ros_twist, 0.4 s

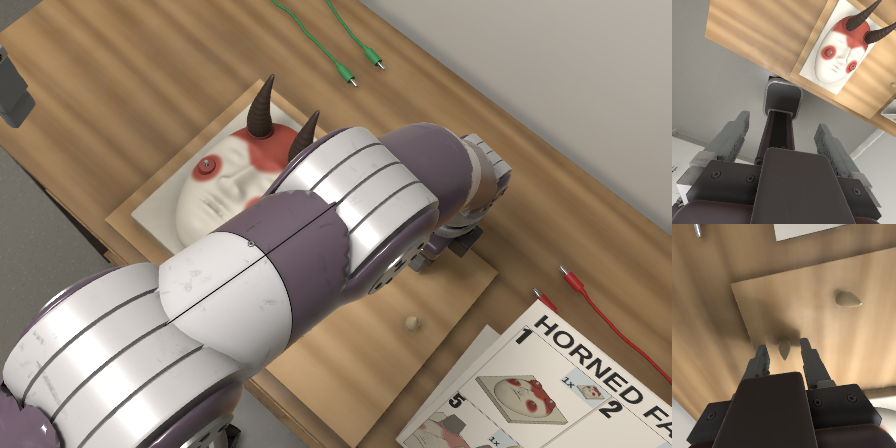R 512 -378 41, 0 1 -100, -96 29 1, 45. L 349 38 364, 0 0 -100, 0 -100 0, 94. Base. Camera 194 -343 857, 34 10 -94, 42 -91 6

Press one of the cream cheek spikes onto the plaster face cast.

right_twist: {linear: {x: -0.001, y: 0.000, z: -0.027}, angular: {x: 0.00, y: 0.00, z: 0.00}}
right_gripper: {position: 0.045}
left_twist: {linear: {x: 0.000, y: 0.000, z: 0.000}, angular: {x: 0.00, y: 0.00, z: 0.00}}
left_gripper: {position: 0.094}
cmd_vel: {linear: {x: 0.000, y: 0.000}, angular: {z: 0.000}}
